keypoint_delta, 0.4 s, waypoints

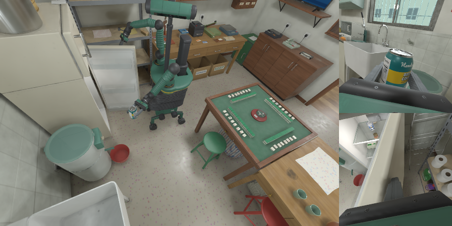R -487 888 1539, -52 81 -28, -49 -1 87, 0. L -226 961 682, -58 7 -81, -82 0 58, 65. Base. Camera 1142, 7 80 60, 100 -9 0

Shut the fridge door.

R521507406486483482481484490 L500499500509501494493501506 B500500500
